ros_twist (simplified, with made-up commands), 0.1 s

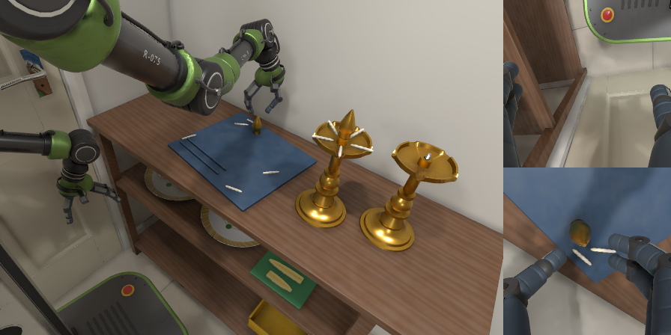R 688 30 929, -14 12 -98, -85 49 18, 42, tips 0 -30 145, 12 29 146, -12 29 147. L 159 207 677, 17 -3 -98, -97 17 -17, 126, tips 0 75 145, 12 -74 147, -12 -74 147. Base. Camera 31 -569 1466, 55 51 -67, 72 -69 7

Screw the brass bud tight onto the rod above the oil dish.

right_twist: {linear: {x: 0.000, y: 0.000, z: 0.000}, angular: {x: 0.00, y: 0.00, z: 0.00}}
right_gripper: {position: 0.042}
right_thumb: {thumb_x: 0.000, thumb_y: 0.000, thumb_z: 0.000}
right_index: {index_x: 0.000, index_y: 0.000, index_z: 0.000}
right_middle: {middle_x: 0.000, middle_y: 0.000, middle_z: 0.000}
left_twist: {linear: {x: 0.000, y: 0.000, z: 0.000}, angular: {x: 0.00, y: 0.00, z: 0.00}}
left_gripper: {position: 0.126}
left_thumb: {thumb_x: 0.000, thumb_y: 0.000, thumb_z: 0.000}
left_index: {index_x: 0.000, index_y: 0.000, index_z: 0.000}
left_middle: {middle_x: 0.000, middle_y: 0.000, middle_z: 0.000}
cmd_vel: {linear: {x: 0.000, y: 0.000}, angular: {z: 0.00}}
